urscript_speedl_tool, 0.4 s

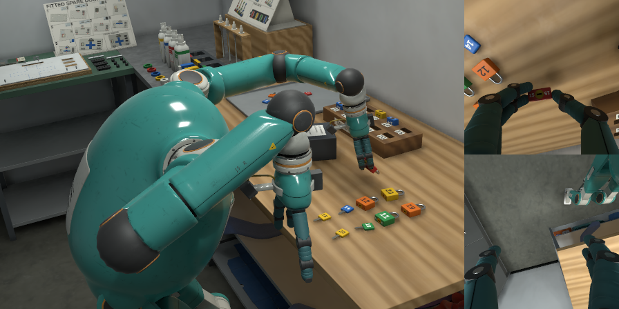R 60 565 781, 0 100 0, -15 0 99, 126, tips 0 -75 146, 12 74 147, -12 74 147. L 306 743 1396, 19 98 2, 8 -3 100, 31, tips 0 24 145, 12 -22 146, -12 -27 146. Base. Camera 818, -3 45 89, 100 8 0

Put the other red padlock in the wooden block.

speedl(in_tool([0.000, 0.000, 0.000, 0.00, 0.00, 0.00]), a=5) # right
rq_move(0) # right
set_thumb([0.000, 0.000, 0.000]) # right
set_index([0.000, 0.000, 0.000]) # right
set_middle([0.000, 0.000, 0.000]) # right
speedl(in_tool([-0.011, 0.018, -0.003, -0.03, -0.03, 0.19]), a=5) # left
rq_move(225) # left
set_thumb([0.000, -0.008, -0.001]) # left
set_index([0.000, 0.008, -0.002]) # left
set_middle([0.000, 0.009, 0.000]) # left
set_base([0.000, 0.000, 0.000])
